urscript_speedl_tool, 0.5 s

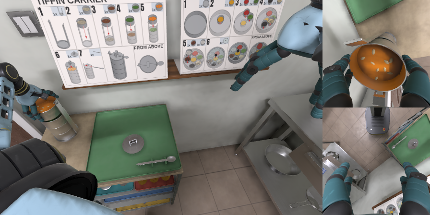R 212 181 210, 0 100 0, -85 0 52, 112, tips 19 -66 131, 19 66 131, -19 66 131, -19 -66 131. L -528 493 463, -3 97 25, -20 24 -95, 107, tips 19 62 131, 19 -62 131, -19 -61 131, -19 61 131. Base. Head 31 47. Camera 1487, 0 73 68, 100 0 0

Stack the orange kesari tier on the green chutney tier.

speedl(in_tool([0.001, 0.000, 0.000, 0.00, 0.00, 0.00]), a=5) # right
rq_move(0) # right
set_thumb([0.000, 0.000, 0.000]) # right
set_index([0.000, 0.000, 0.000]) # right
set_middle([0.000, 0.000, 0.000]) # right
set_ring([0.000, 0.000, 0.000]) # right
speedl(in_tool([0.001, 0.004, 0.022, 0.00, 0.00, 0.00]), a=5) # left
rq_move(44) # left
set_thumb([-0.002, 0.000, 0.000]) # left
set_index([0.002, 0.000, 0.000]) # left
set_middle([0.002, 0.000, 0.000]) # left
set_ring([0.002, 0.000, 0.002]) # left
set_base([0.000, 0.000, 0.000])
set_head([0.00, 0.00])
